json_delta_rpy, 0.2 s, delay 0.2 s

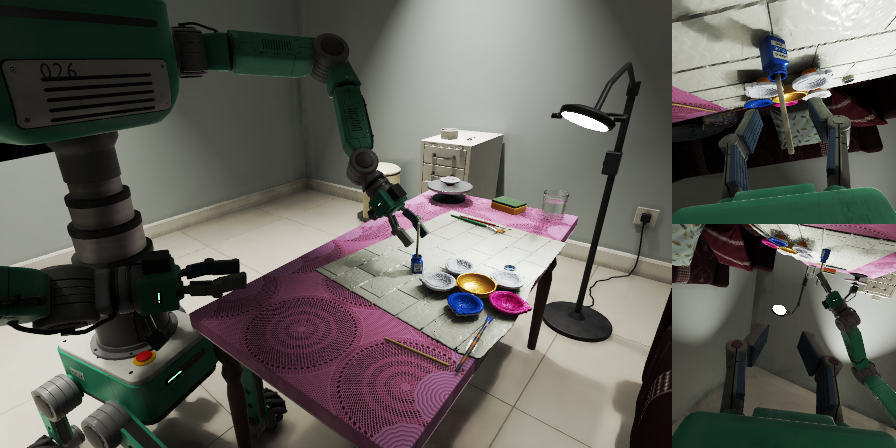R 440 -80 186, 61 78 -10, -79 62 0, 35. L 601 354 96, 72 -21 -66, 29 96 2, 53. Camera 820 -470 480, -43 82 -38, 89 45 -3

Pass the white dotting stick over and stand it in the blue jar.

{"left": {"position": {"x": -25.8, "y": 6.3, "z": 23.2}}}
